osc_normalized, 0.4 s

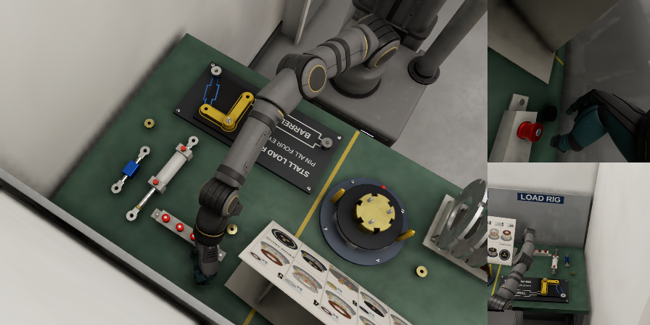R 733 -73 47, 33 -33 -88, 71 71 0, 28, tips 13 11 105, 13 67 105, 5 37 62. Base. Camera 789 38 1066, -30 -14 -94, -53 85 4

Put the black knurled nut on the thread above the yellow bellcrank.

[0.039, 0.094, -0.149, -0.011, -0.009, 0.015, 0.29, 0.000, 0.000, 0.000, 0.000, 0.000, 0.000, 0.000, 0.000, 0.000, 0.000, 0.000, 0.000]
